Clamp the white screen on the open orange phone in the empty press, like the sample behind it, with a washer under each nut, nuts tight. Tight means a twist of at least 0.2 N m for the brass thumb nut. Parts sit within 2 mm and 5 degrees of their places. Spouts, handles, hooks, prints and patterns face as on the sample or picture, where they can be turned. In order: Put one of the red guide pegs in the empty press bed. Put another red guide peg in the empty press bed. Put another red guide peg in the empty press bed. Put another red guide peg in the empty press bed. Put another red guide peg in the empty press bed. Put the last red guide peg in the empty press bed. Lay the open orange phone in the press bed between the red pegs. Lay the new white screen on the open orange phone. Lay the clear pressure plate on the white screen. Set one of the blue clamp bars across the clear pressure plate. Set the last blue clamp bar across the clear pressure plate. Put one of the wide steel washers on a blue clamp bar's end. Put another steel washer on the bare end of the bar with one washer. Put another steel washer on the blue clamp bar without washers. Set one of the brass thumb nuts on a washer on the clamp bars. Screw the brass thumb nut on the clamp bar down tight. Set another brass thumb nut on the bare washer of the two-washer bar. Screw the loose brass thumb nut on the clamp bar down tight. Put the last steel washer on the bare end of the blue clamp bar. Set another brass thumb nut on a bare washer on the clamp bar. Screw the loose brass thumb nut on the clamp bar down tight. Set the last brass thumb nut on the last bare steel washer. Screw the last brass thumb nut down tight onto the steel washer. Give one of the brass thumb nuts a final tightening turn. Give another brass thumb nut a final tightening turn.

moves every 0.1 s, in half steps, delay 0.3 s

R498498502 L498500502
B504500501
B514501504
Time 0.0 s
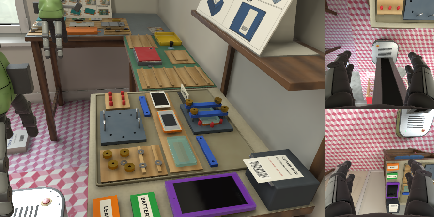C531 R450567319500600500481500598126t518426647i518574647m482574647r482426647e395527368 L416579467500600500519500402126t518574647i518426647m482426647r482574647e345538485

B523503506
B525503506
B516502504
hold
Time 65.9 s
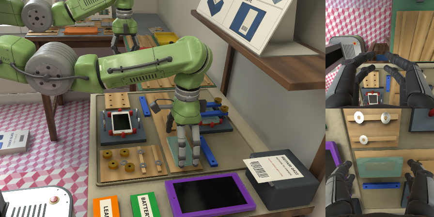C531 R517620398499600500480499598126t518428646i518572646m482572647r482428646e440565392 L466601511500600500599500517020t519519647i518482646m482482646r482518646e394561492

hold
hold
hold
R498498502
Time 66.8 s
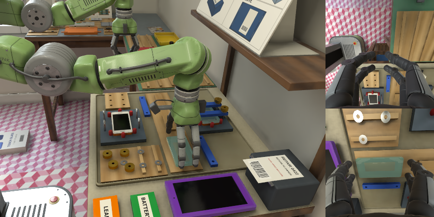C531 R517620398500600500480500598126t518428646i518572646m482572647r482428646e440565392 L466600511500600500599500517020t519519647i518482646m482482646r482518646e394561492

R500518500t500506500i500495500m500495500r500506500
R498514502498500500500i500495500m500495500
R498508502t500503501i500495502m500495502r500505502
R498502500t500499500i500499500m500499500r500501500
Rt500502501i500494501m500494501r500506501
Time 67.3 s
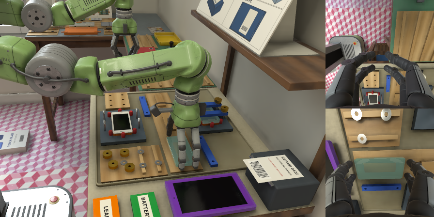C531 R517623398500600500480500598122t518431647i518569647m482569647r482431647e440566392 L466600511500600500599500517020t519519647i518482646m482482646r482518646e394561492

R498498500t500508502i500485502m500485502r500515502
Rt500514503i500477503m500477503r500524503
Rt500514503i500477503m500477503r500525503
hold
hold
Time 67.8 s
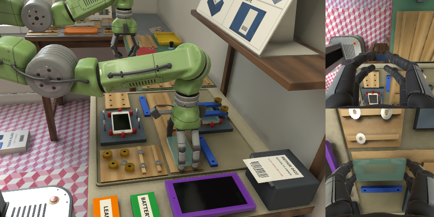C531 R517624398500600499480501598114t518434647i518564647m482564647r482435647e440566392 L466600511500600500599500517020t519519647i518482646m482482646r482518646e394561492

R487472508
R471448518
R445446535
R418462551
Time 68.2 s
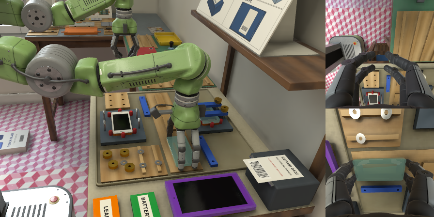C531 R517623398500600499480501598113t518435648i518563647m482564647r482435647e440566393 L466600511500600500599500517020t519519647i518482646m482482646r482518646e394561492

R405472564e429510519
R402474565
R402476565
R402482565
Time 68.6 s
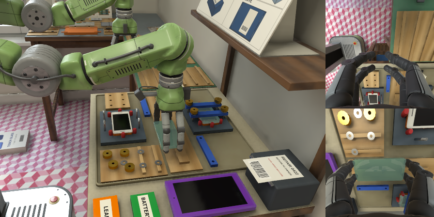C531 R505614407501600499480501598113t518435648i518563647m482564647r482435647e431567395 L466601511500600500599500517020t519519647i518482646m482482646r482518646e394561492

R402484565
R407496562
R427524547
R452548530
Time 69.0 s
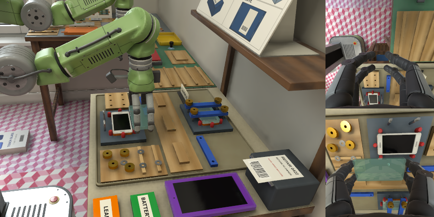C531 R485610420501600499480501598113t518435648i518563647m482564647r482435647e416569397 L466601511500600500599500517020t519519647i518482646m482482646r482518646e394560492

R476550515
R491534505
R498516500
hold
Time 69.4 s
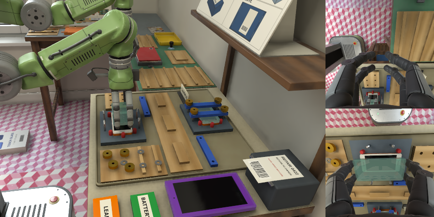C531 R472616429500600499480501598113t518435648i518563647m482564647r482435647e405574398 L466600511500600500599500517020t519519647i518482646m482482646r482518646e394560492

hold
hold
hold
R500500500
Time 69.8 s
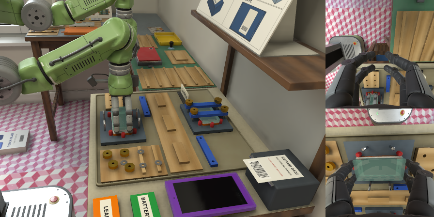C531 R472619429500600499480501598113t518435648i518563647m482564647r482435647e405576397 L466601511500600500599500517020t519519647i518482646m482482646r482518646e394560492

R500502498500502500500
R498504498
R498506498
R498508500
R498508500
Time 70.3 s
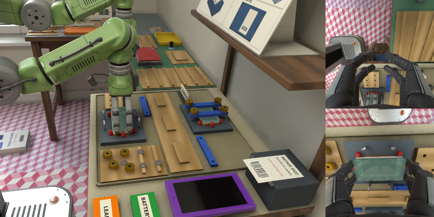C531 R472619429500600499481501598113t518435648i518563647m482564647r482435647e405577397 L466601511500600500599500517020t519519647i518482646m482482646r482518646e394560492

R498504500
hold
hold
R498500500t500512502i500480503m500480503r500524503
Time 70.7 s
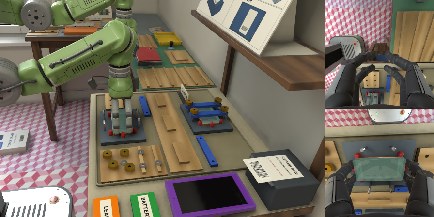C531 R472621429500600499481501598113t518435648i518563647m482564647r482435647e404578397 L466600511500600500599500517020t519519647i518482646m482482646r482518646e394560492

Rt500506502i500488503m500488503r500515504
Rt500501501i500499502m500499502r500503503
Rt500495500i500508500m500506500r500495501
Ri500508499m500508499r500492499
Ri500508498m500508498r500493498
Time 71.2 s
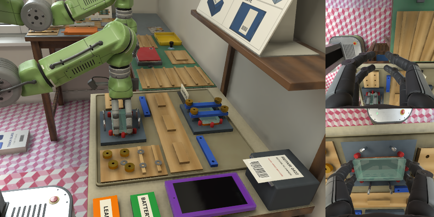C531 R472621429500600499481501598113t518435648i518564648m482564648r482435647e404578397 L466600511500600500599500517020t519519647i518482646m482482646r482518646e394560492

Rt500496499m500505499
hold
Rt500497499
R498488498t500501500i500499500m500498500r500501500
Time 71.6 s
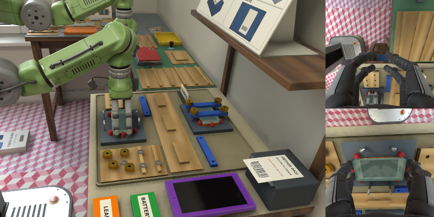C531 R472622429500600499481501598126t518429648i518573647m482572647r482427647e404578397 L466601511500600500599500517020t519519647i518482646m482482646r482518646e394560492

R498468500
R503460508500512500500t500506500i500494500m500495500r500506500
R509470523500530498500t500510500i500489500m500491500r500511500
R517484541501552496500t500511500i500488500m500489500r500512500
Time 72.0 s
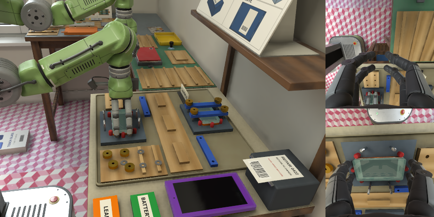C531 R472621429500600499481501598126t518427647i518574646m482574647r482427646e404577397 L466600511500600500599500517020t519519647i518482646m482482646r482518646e394560492

R524494558503574494500t500509500i500489500m500489500r500511500
R529496569505586493500t500506500i500489500m500490500r500511500
R531496571507590493500t500505500i500489500m500489500r500511500
R530496573509592493500t500505500i500489500m500489500r500511500
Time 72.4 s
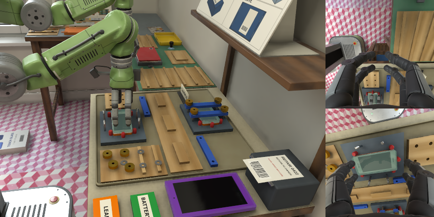C531 R474615434501600499500501600110t518437647i518563647m482564647r482438647e408575400 L466600511500600500599500517020t519519647i518482646m482482646r482518646e394560492

R528496572509592493500t500506499i500489496m500489499r500512496
R529496569509590491500t500507499i500488492m500489494r500512492
R529496567511586491500t500508500i500488487m500488489r500512487
R523508556511572493500t500509497i500488487m500488485r500511487
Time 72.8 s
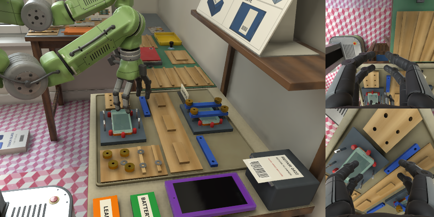C531 R481615448505600501560496580089t518445647i518550647m482551647r482450647e416578408 L466601511500600500599500517020t519519647i518482646m482482646r482518646e394560492

R515530536508548497500t500509494i500489492m500489489r500511492
R506544517506526499500t500509490i500489496m500490494r500510496
R501538504t500510488i500490499m500490498r500510499
R498526500502502498500t500511490i500494500m500495500r500506500
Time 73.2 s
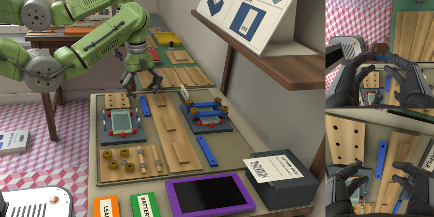C531 R487615462511599501594489533063t518455646i518533634m482535637r482467634e422578417 L466601511500600500599500517020t519519647i518482646m482482646r482518646e394560492

Rt500509494i500495500m500495500r500505500
R498502498t500507498m500495500r500503500
Rt500505500
Rt500505500
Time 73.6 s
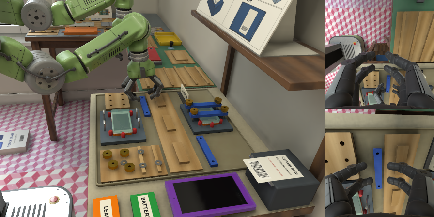C531 R488623465511599502597488521038t518468633i518522631m482524631r482478631e422579417 L466601511500600500599500517020t519519647i518482646m482482646r482518646e394560492

Rt500503499i500499499
Rt500504498i500495498m500496498r500505498
R499498496t500502500i500499500m500499500r500501500
Rt500502500i500498499m500498499r500502499
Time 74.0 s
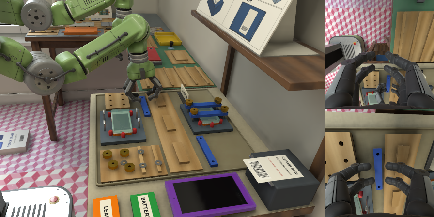C531 R488623465512599503597488521027t518476631i518519631m482519631r482481631e422580417 L466601511500600500599500517020t519519647i518482646m482482646r482518646e394560492

Rt500502501i500502501m500502501r500498501
hold
hold
R498502500
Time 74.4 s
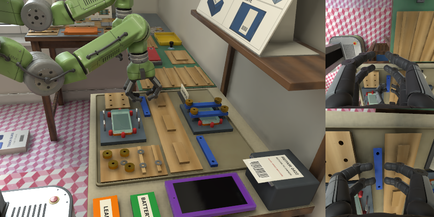C531 R488623464512599503597488521021t518480630i518517630m482517630r482483630e421580417 L466601511500600500599500517020t519519647i518482646m482482646r482518646e394560492

R498508500
R498514498
R498520498
R498522498
R498520500t500503500i500497500m500497500r500503500
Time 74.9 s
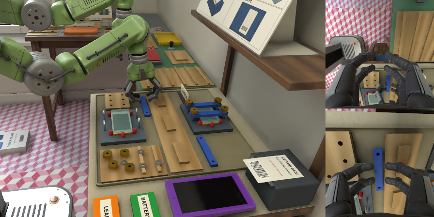C531 R488624465512599503597488521021t518481631i518518631m482519631r482482631e421580417 L466601511500600500599500517020t519519647i518482646m482482646r482518646e394560492

R498514498t500502499i500498499m500498499r500502499
R498508498t500504499i500495498m500495498r500506498
Rt500501500i500499500m500499500r500501500
Rt500502499i500496499m500496499r500504499
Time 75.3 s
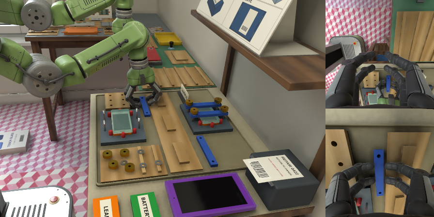C531 R488629464512599502597488521019t518482631i518517631m482518631r482483631e421581416 L466601511500600500599500517020t519519647i518482646m482482646r482518646e394560492

Rt500504498i500493497m500493497r500507497
Rt500506497i500490495m500490495r500510495
hold
Ri500491496
hold
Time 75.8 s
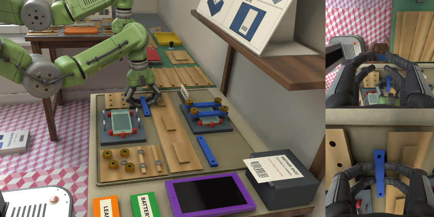C531 R488629464512599503597488521015t518484630i518515629m482515629r482484630e421581416 L466601511500600500599500517020t519519647i518482646m482482646r482518646e394560492

hold
R494472487498488500500m500492497
R488446472498472502500
R477436446495444503500
R466442421493420505500
R460448406493404505500
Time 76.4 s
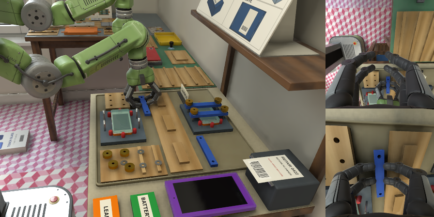C531 R487626463512599503596488527015t518484630i518515630m482515630r482484630e420581416 L466601511500600500599500517020t519519647i518482646m482482646r482518646e394560492

R459452402495398505500
R459460402495398505500
R459472404495398503500
R460496406497402504500
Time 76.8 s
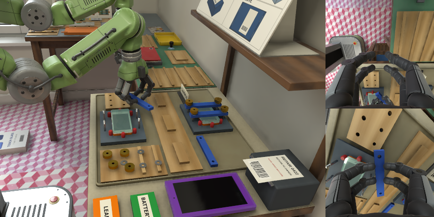C531 R481615447507600505566492574015t518484630i518515630m482515630r482485630e416581408 L466601511500600500599500517020t519519647i518482646m482482646r482518646e394560492

R463518414499410504500
R474524440499438504500
R486518468498466502500m500491495
R494510487498486500500
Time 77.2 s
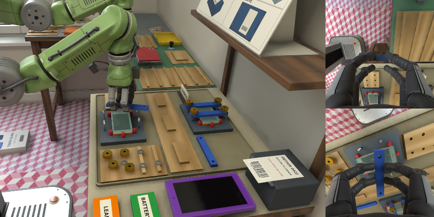C531 R473611428501600506503494600015t518484630i518515630m482515630r482485630e406577397 L466600511500600500599500517020t519519647i518482646m482482646r482518646e394560492

R496504497
hold
hold
hold
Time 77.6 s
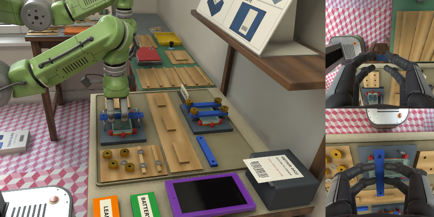C531 R470615421499600506480494598015t518484630i518515630m482515630r482485630e401577394 L466601511500600500599500517020t519519647i518482646m482482646r482518646e394560492

hold
R498500498506502501500
R499502496514502502500
R499502496514500502500e499504492
R500502498510500501500
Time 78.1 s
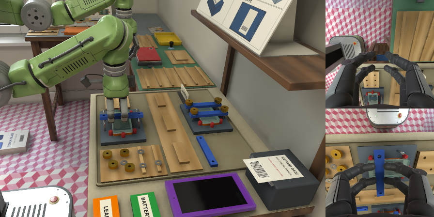C531 R470615422499600506480494598015t518484630i518515630m482515630r482485630e401577394 L466600511500600500599500517020t519519647i518482646m482482646r482518646e394560492

R498504498
R498508498
R498512500
R498516500
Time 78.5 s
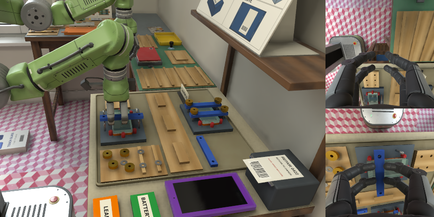C531 R470616421497599515481485597015t518484630i518515630m482515630r482485630e401578393 L466600511500600500599500517020t519519647i518482646m482482646r482518646e394560492

R498518500
R498514500
R498508500
R498506500
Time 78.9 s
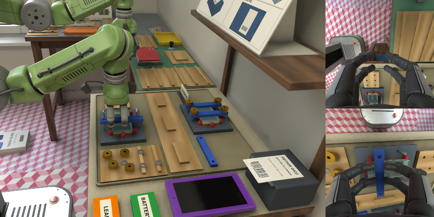C531 R470619421497599515481485597015t518484630i518515630m482515630r482485630e401580392 L466601511500600500599500517020t519519647i518482646m482482646r482518646e394560492

hold
hold
hold
Rt500502499i500495498m500495498r500505498
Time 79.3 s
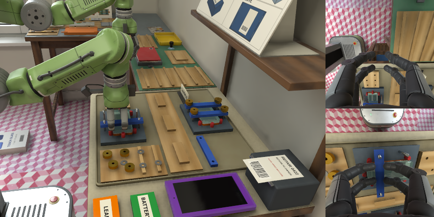C531 R470620421498599515481485597014t518485630i518515630m482515630r482485630e400581392 L466600511500600500599500517020t519519647i518482646m482482646r482518646e394560492

Rt500500501i500499500m500499500r500501500
R498498500t500499500i500501500m500501500r500499500
Rt500498500i500502500m500502500r500498500
R498496498t500497500i500503500m500503500r500497500
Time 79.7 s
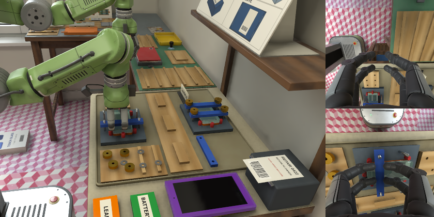C531 R470620421497599515481485597015t518485630i518515630m482515630r482485630e400581392 L466600511500600500599500517020t519519647i518482646m482482646r482518646e394560492

Rt500496500i500505500m500504500r500496500
Rm500504500r500496500
hold
hold
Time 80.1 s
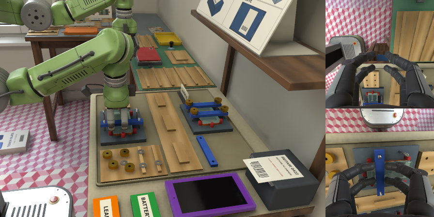C531 R470620421498599515481485597019t518482630i518517631m482518630r482483630e400581392 L466600511500600500599500517020t519519647i518482646m482482646r482518646e394560492

hold
R500500502t500499501
hold
hold
hold
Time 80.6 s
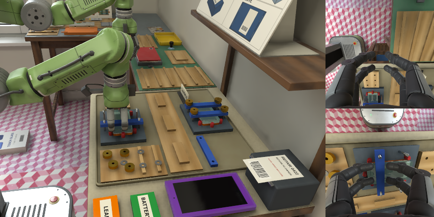C531 R470620421498599515481485597025t518480630i518521630m482521630r482479630e400581392 L466600511500600500599500517020t519519647i518482646m482482646r482518646e394560492

R506484497500506500500t500502500i500499500m500499500r500501500
R521472493500516500500t500504498i500495498m500495498r500504498
R551476485498536502500t500501500i500499500m500499500r500501500
R576490478495554503500t500503499i500496499m500496499r500504499
R594498474493564505500t500500501i500501501m500500501r500500502
